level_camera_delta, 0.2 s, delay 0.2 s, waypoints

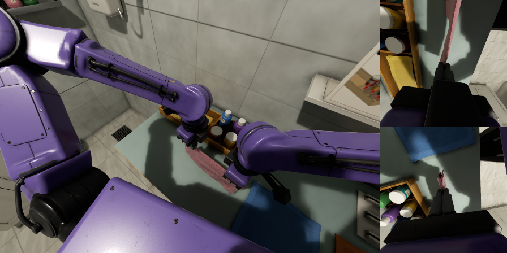R 133 426 115, -1 100 0, -68 0 -73, 5. L 9 426 230, 0 100 0, -68 0 -73, 5. Base. Head 22 54. Camera 1391, 0 81 59, 100 0 0

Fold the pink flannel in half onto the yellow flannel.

R501477505500501500499 L501477506500501501499 B500500500 E498499
